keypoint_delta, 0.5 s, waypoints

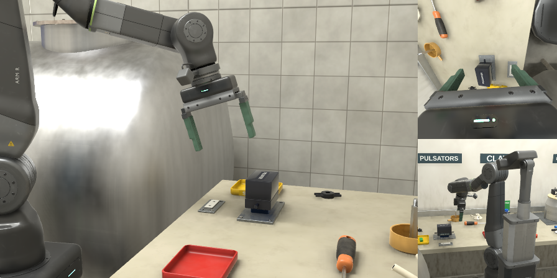R 31 181 1004, 29 96 -5, -90 29 31, 110. Camera 367, 0 18 98, 100 0 0

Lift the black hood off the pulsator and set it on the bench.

R524506554516487588545486366
